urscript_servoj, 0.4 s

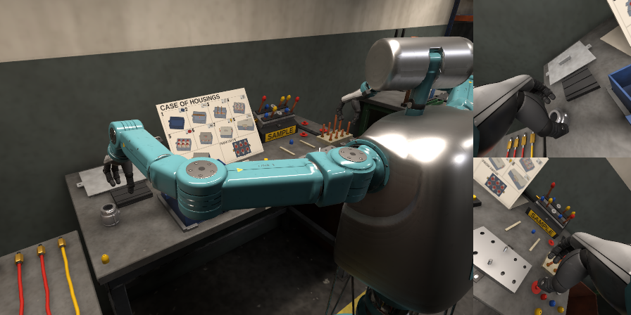R joints 142 72 -119 128 76 -70 57, 475 -301 1032, -1 0 -100, 100 0 -1, 45, tips 15 16 124, 21 77 126, 4 76 125. L joints 106 74 -90 68 81 -60 14, 569 598 987, -1 0 -100, -95 -31 1, 58, tips 15 -10 124, 21 -83 126, 4 -83 125. Torso joints 246. Base. Camera -224 725 1463, 73 -49 -47, -56 -83 0
servoj([2.4811, 1.2607, -2.0778, 2.2254, 1.3294, -1.2199, 1.0006]) # right
rq_move(135) # right
set_thumb([0.015, 0.016, 0.124]) # right
set_index([0.021, 0.077, 0.126]) # right
set_middle([0.004, 0.076, 0.125]) # right
servoj([1.8567, 1.2922, -1.5773, 1.1880, 1.4184, -1.0465, 0.2434]) # left
rq_move(101) # left
set_thumb([0.015, -0.010, 0.124]) # left
set_index([0.021, -0.083, 0.126]) # left
set_middle([0.004, -0.083, 0.125]) # left
set_torso([0.246])
set_base([0.000, 0.000, 0.0000])

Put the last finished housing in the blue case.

rq_move(136) # right
set_thumb([0.014, 0.017, 0.124]) # right
servoj([1.8418, 1.2085, -1.5928, 1.0544, 1.2522, -1.0713, 0.5360]) # left
set_middle([0.004, -0.084, 0.125]) # left
set_base([0.000, 0.000, 0.0001])
